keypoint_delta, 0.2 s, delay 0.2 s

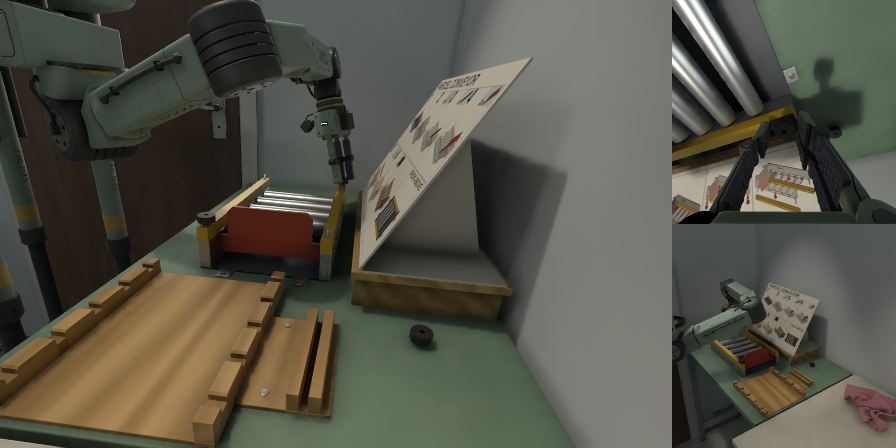R 25 171 784, 24 96 -13, 46 0 89, 33. Base. Camera 268, 3 36 93, 100 -7 0

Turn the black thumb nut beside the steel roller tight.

R521502488462508522462507522 B500500500
